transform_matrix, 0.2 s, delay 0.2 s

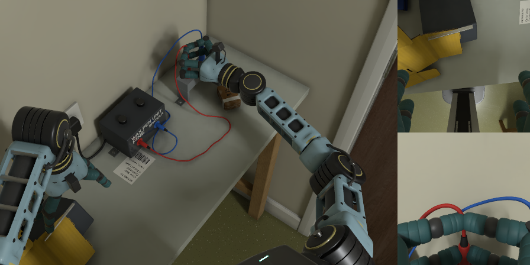R 700 -481 168, 99 13 0, 13 -99 1, 0, tips 19 -5 108, 19 5 108, -19 10 108, -19 -9 107. L 496 1 269, 0 0 -100, 0 -100 0, 112, tips 19 66 131, 19 -66 131, -19 -66 131, -19 66 131. Base. Camera 26 138 1093, 41 -41 -82, -71 -70 0
right matrix: 0.003 0.135 0.991 0.700 0.006 -0.991 0.135 -0.481 1.000 0.006 -0.003 0.168; gripper: 0.000; thumb: 0.019 -0.005 0.108; index: 0.019 0.005 0.108; middle: -0.019 0.010 0.108; ring: -0.019 -0.009 0.107
left matrix: 1.000 0.000 -0.001 0.496 0.000 -1.000 0.000 0.001 -0.001 0.000 -1.000 0.269; gripper: 0.112; thumb: 0.019 0.066 0.131; index: 0.019 -0.066 0.131; middle: -0.019 -0.066 0.131; ring: -0.019 0.066 0.131
base: 0.000 0.000 0.000

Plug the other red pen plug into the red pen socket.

right matrix: 0.002 0.137 0.991 0.701 0.004 -0.991 0.137 -0.481 1.000 0.003 -0.003 0.169; thumb: 0.019 -0.010 0.106; index: 0.019 0.007 0.105; middle: -0.019 0.008 0.105; ring: -0.019 -0.008 0.104
left matrix: 1.000 0.001 -0.002 0.499 0.001 -1.000 0.002 -0.001 -0.002 -0.002 -1.000 0.268
